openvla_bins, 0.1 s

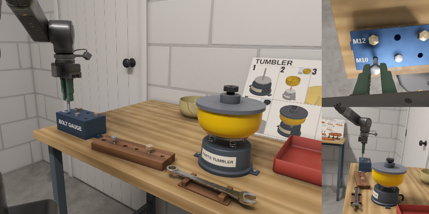R -330 -34 885, -1 97 25, 79 16 -59, 16. Base. Camera 318, 1 -97 -25

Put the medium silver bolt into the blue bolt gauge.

128 131 129 128 128 128 0 128 128 128
